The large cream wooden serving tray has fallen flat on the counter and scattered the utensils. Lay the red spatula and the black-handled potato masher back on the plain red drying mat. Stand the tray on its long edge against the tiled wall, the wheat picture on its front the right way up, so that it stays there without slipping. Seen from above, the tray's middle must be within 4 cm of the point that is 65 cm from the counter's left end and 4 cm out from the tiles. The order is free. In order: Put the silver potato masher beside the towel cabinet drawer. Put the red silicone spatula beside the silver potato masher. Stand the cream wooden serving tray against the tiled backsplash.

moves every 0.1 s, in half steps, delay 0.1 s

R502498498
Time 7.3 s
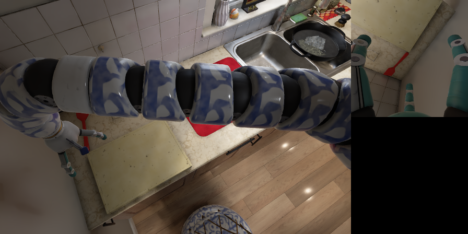C562 R423648299500600500413500451142t500418647i571541647m429541647e488566297

R502496502500504502500
R501496508502512502500
R503492518505528503500
R503488530505544507500
R504486538507554509500e521520519
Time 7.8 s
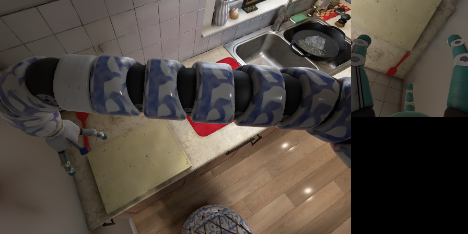C562 R423648299500600500411500454142t500418647i571541647m429541647e489566298

R505484542507556509500
R504486538505554509500
R507488543506560511500
R505486548506566513500
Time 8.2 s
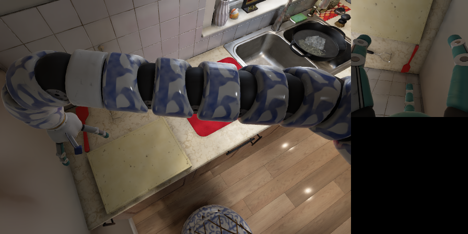C562 R423646306496600505402497481142t500418647i571541647m429541647e492568300

R506482554507574517500
R507480556507578519500
R509480557505580519500
R511480559505580521500
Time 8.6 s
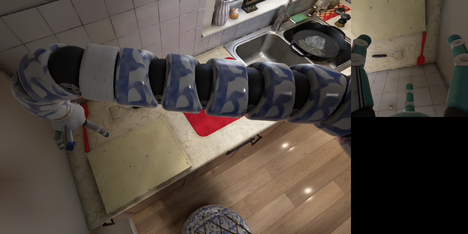C562 R424643315490599512404488524142t500418647i571541647m429541647e497568303

R511480559503580522500
R511480559504580524500
R510482553501574522500
R511486543501560520500
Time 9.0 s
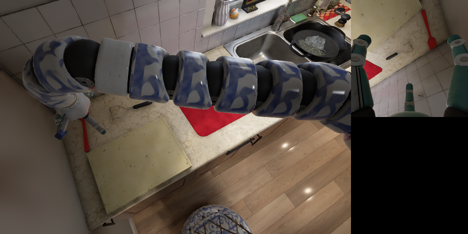C562 R425640326486597519426476563142t500418647i571541647m429541647e502569306

R510488535500548516500
R507490529502540514500
R506490525502538514500
R506490525500540516500e500572476
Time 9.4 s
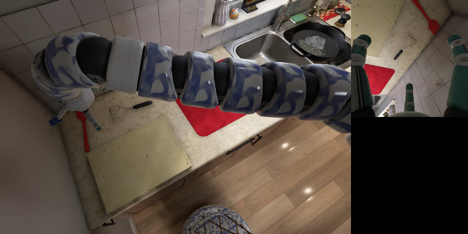C562 R427638332483596524450470581142t500418647i571541647m429541647e505571308

R506488527500540516500e497582466
R509490531499544518500e498586462
R517490544499558522500e498578462
R521486555498572529500e501564465
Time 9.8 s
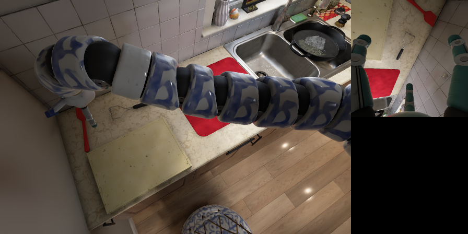C562 R426636336480594528471467590142t500418647i571541647m429541647e505578305

R521484557499576533500e501552467
R519484556499576535500
R516482552499570535500e489546465
R517486546499564531500e481550456
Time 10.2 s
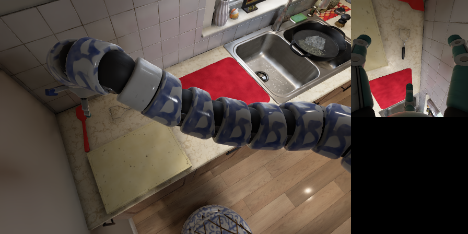C562 R429634345478591534509467594142t500418647i571541647m429541647e506587300

R514486540500554526500e476544463
R513492528501540518500e477536469
R509494517502526512500
hold
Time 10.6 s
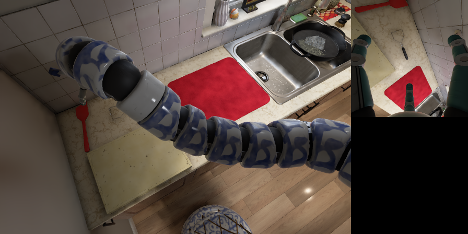C562 R432632354475588542549474583142t500418647i571541647m429541647e503595294

R503496504
hold
hold
R499498496500500500500
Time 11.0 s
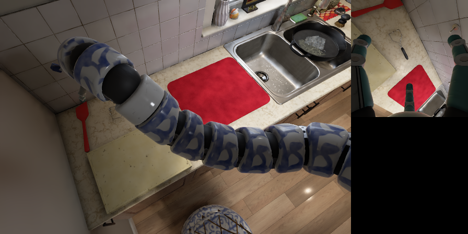C562 R432631355475587543554475580142t500418647i571541647m429541647e502596293

hold
hold
R502500498
R502504498
R502510498e500514500
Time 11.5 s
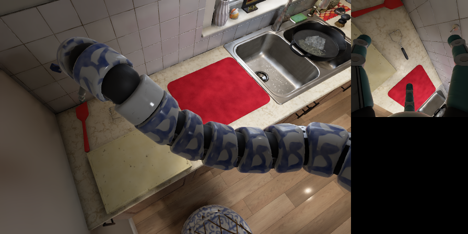C562 R432631355475587543554475580142t500418647i571541647m429541647e502596293

R502520498e498524500
R500532498e498536502
R500542498e500544502
R499554496e500554502
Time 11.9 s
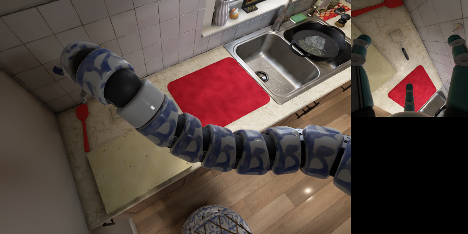C562 R432635355475587543554475580142t500418647i571541647m429541647e501599293

R501562496e502562500
R502568498e502566500
R502560498e500560500
R502552498e500552502
